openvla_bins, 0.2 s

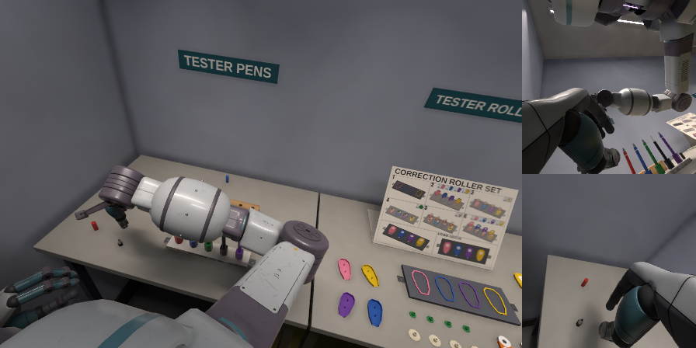R -440 140 793, -12 75 65, -62 -57 54, 11, tips 21 36 153, 23 81 155, 8 54 92. L -469 280 616, 71 -12 69, -28 86 43, 30, tips 22 -33 154, 30 -83 155, 6 -84 154. Base. Camera 1598, 8 -80 -60

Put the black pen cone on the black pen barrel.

108 138 133 130 113 116 24 128 128 128 128 128 128 128 128 128 128 128 128 128 128 128 64 128 128 128 128 128 128 128 128 128 128 128 128
